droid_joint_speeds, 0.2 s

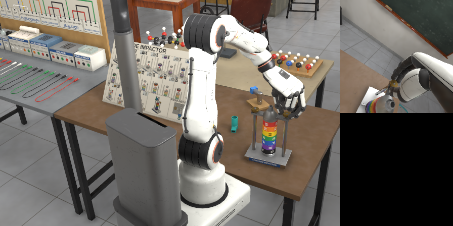R joints -14 1 120 -63 78 90, 520 -23 236, 2 1 -100, 21 -98 0, 22, tips 22 44 177, 34 88 178, 9 87 177, -14 59 82, -31 58 75. Torso joints 513. Base. Camera -704 -715 1083, 57 63 -52, 71 -70 -7

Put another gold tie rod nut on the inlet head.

[0.08, 0.70, -0.86, 0.06, 1.45, 0.73, 0.95, 0.002, 0.009, 0.001, 0.000, 0.000, 0.000, 0.000, 0.000, 0.000, -0.001, -0.003, 0.009, 0.001, -0.002, 0.008, 0.000, 0.000, 0.000, 0.00]
